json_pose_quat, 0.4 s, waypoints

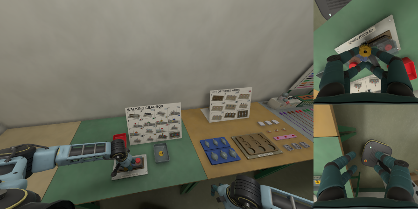R 261 -255 129, -1 0 -100, -95 -32 1, 41, tips 19 -29 131, 19 28 131, -19 28 131, -19 -29 131. L 336 237 92, 5 0 -100, 17 99 0, 21, tips 18 17 130, 19 -20 131, -19 -5 126, -19 4 126. Base. Camera 135 17 780, 74 15 -66, 20 -98 0
{"right": {"position": [0.261, -0.255, 0.129], "rotation": [0.001, 0.812, -0.583, -0.002], "gripper": 0.041, "thumb": [0.019, -0.029, 0.131], "index": [0.019, 0.028, 0.131], "middle": [-0.019, 0.028, 0.131], "ring": [-0.019, -0.029, 0.131]}, "left": {"position": [0.336, 0.237, 0.092], "rotation": [0.026, 0.086, 0.996, 0.000], "gripper": 0.021, "thumb": [0.018, 0.017, 0.130], "index": [0.019, -0.020, 0.131], "middle": [-0.019, -0.005, 0.126], "ring": [-0.019, 0.004, 0.126]}, "base": [0.000, 0.000, 0.000]}

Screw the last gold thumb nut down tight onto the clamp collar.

{"right": {"index": [0.019, 0.029, 0.131], "middle": [-0.019, 0.029, 0.131]}, "left": {"position": [0.336, 0.236, 0.093], "rotation": [0.025, 0.082, 0.996, 0.000], "gripper": 0.007, "thumb": [0.019, -0.001, 0.122], "index": [0.019, 0.009, 0.117], "middle": [-0.019, 0.010, 0.118], "ring": [-0.019, -0.010, 0.118]}}
